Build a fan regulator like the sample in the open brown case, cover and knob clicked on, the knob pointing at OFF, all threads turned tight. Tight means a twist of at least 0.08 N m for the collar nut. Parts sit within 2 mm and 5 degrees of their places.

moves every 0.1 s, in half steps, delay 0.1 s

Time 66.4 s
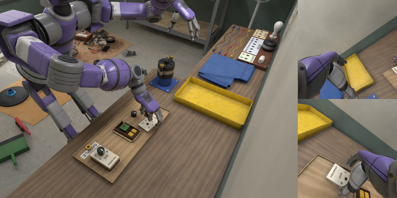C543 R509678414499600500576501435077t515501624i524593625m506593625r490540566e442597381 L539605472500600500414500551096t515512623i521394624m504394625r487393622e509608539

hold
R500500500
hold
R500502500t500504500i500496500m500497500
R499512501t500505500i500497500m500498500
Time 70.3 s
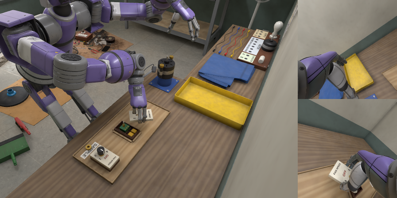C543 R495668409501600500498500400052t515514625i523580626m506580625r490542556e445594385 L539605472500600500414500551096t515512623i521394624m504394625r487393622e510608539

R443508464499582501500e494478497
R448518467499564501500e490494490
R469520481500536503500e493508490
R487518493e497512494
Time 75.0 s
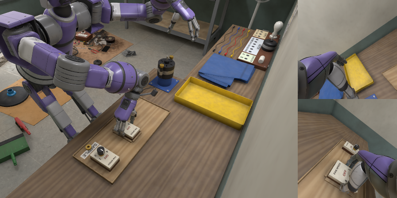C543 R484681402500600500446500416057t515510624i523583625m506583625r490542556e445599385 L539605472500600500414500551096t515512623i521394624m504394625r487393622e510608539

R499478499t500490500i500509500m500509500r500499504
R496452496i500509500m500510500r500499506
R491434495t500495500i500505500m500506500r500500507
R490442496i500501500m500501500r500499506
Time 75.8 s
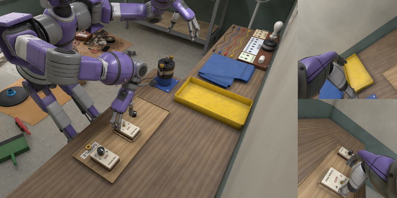C543 R482668400500600500446500416074t515502624i523591626m506591625r490540566e441591382 L539605472500600500414500551096t515512623i521394624m504394625r487393622e510608539

hold
Ri500501500m500499500
Rt500497500i498504500m499486497
Rt500492500i495510500m499468483
Rt500488499i493512498m500457461
Rt500489499i494509498m501469456
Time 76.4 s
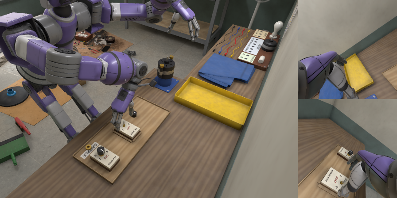C543 R482668400500600500446500416071t515497624i520599626m505566615r490540566e441591382 L539605472500600500414500551096t515512623i521394624m504394625r487393622e510608539

Rm501486469
hold
Rm500499496
Rm500500498
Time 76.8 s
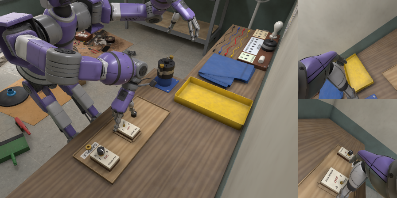C543 R482668400500600500446500416072t515488623i515606624m506543575r490540566e441591382 L539605472500600500414500551096t515512623i521394624m504394625r487393622e510608539

R497500497t501510502i500495502
R493498496500498500500t501515501i500489501
R478496485t501515498i500489501
R457494473500496500500t500511494i500489497
R434494459500494500500t500510487i500488488
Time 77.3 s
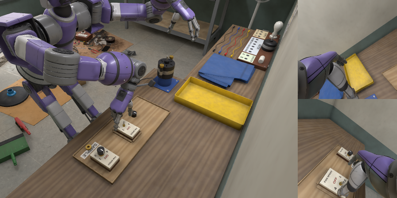C543 R480667399500600500447500415052t516502624i515595625m506544574r490540566e440590380 L539605472500600500414500551096t515512623i521394624m504394625r487393622e510608539

R420494451501492501500t500510485i500486483
R413502447501492501500t500508489i501489486
R411510445500490500500t499507496i500495499m500500499e414490451
R416528449500490500500t500501498i500500498m501500500
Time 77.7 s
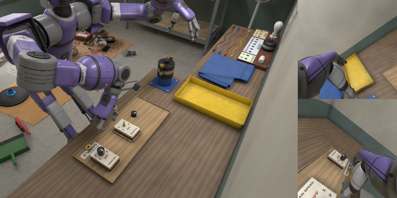C543 R462667389501600500452501413029t516516608i516577608m506544574r490540566e421588367 L539605472500600500414500551096t515512623i521394624m504394625r487393622e510608539

R424548455499492501500t500501500i501496497
R443562464500494503500t501508498i502488493m500500498r500501498
R460570475500494503500t500501499i500499500m499500500r500500501
R477558486500496500500i499504501r500500501
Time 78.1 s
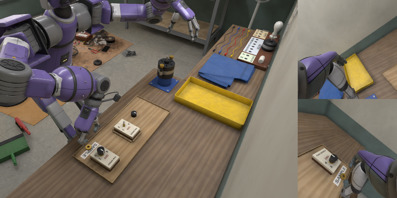C543 R449675381500600500456500410024t516519607i517572606m507544574r490540565e412591362 L539605472500600500414500551096t515512623i521394624m504394625r487393622e510609539

R490536496t500496500
R497518497
hold
hold
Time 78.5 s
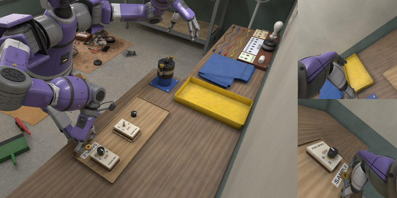C543 R446684379500600500458500409026t516518607i516575607m506544574r490540566e410596361 L539605472500600500414500551096t515512623i521394624m504394625r487393622e510609539

hold
R501510501t501505500i501495501
R501522501
R500526500i501495500
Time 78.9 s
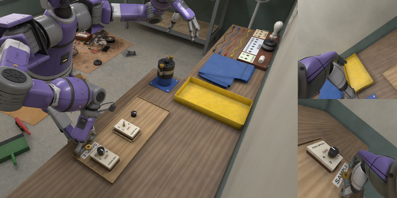C543 R446686379500600500458500409022t516521607i517572608m506544574r490540566e411598361 L539605472500600500414500551096t515512623i521394624m504394625r487393622e510609539

R500520500i500495500
R499510501i500495500
Rt500501500i500495500
R500500500t501503500i501495500
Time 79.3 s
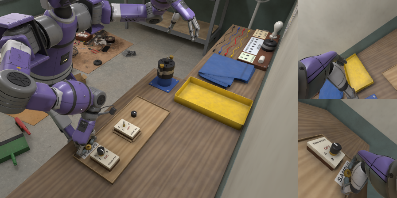C543 R446689379500600500458500409017t517523607i517567608m506543574r490540566e412599361 L539605472500600500414500551096t515512623i521394624m504394625r487393622e510609539

Rt501504500i501495500
Rt501504500i501495500
Rt500504500i500495500
Rt500501500i500499500
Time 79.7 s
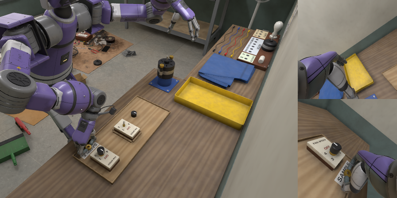C543 R446689379500600500458500409010t518528607i518562609m506543574r490540566e412599361 L539605472500600500414500551096t515512623i521394624m504394625r487393622e510609539

Rt499501499i500497498r500500499
Rt500504498i501495497m501500497r500500497
R500494500t500505497i501494496
R501484501500496500500i501494497m500500497r500500497
R509466505500480500500t500505498i501492497m500500497r500500497
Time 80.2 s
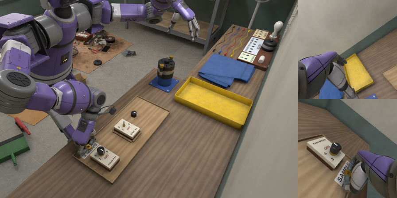C543 R446689379500600500458500409009t518529606i518562608m507543572r490540564e412599361 L539605472500600500414500551096t515512623i521394624m504394625r487393622e510609539

R516448512500460500500m500500497
R529442519500438500500m500500497r500500497
R537446528500420500500e476476493
R544458532500412500500m500500497r500501497e470494491
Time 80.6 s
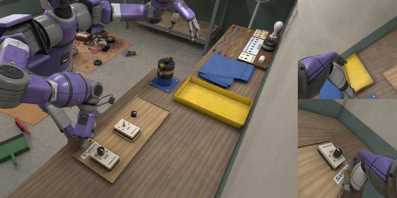C543 R450679381500600500483500401009t518529607i518562609m506544568r490540561e409593361 L539605472500600500414500551096t515512623i521394624m504394625r487393622e510609539

R550468534500408500500e466504489
R552482536500406500500e459516488 Le500500500
R550490537501408499500m500501498r500501498e456516488
R553494537501408499500e460514489
